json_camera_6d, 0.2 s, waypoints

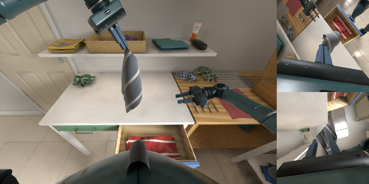R 232 39 563, -95 22 22, -2 65 -76, 36. L -55 -179 375, 47 63 62, -69 70 -18, 2. Base. Head 0 43. Camera 1403, 0 -73 -68
{"right": {"position": [0.232, 0.039, 0.563], "rotation": [0.314, 0.722, 0.616, -0.024, 0.655, -0.755], "gripper": 0.036}, "left": {"position": [-0.055, -0.179, 0.375], "rotation": [0.547, 0.343, -0.764, -0.694, 0.696, -0.185], "gripper": 0.002}, "base": [0.000, 0.000, 0.000], "head": [0.000, 0.750]}

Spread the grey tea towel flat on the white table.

{"right": {"position": [0.217, 0.045, 0.562], "rotation": [0.236, 0.773, 0.589, -0.063, 0.617, -0.784], "gripper": 0.036}, "left": {"position": [-0.051, -0.185, 0.372], "rotation": [0.594, 0.319, -0.738, -0.656, 0.724, -0.215], "gripper": 0.000}, "base": [0.000, 0.000, 0.000], "head": [0.002, 0.748]}
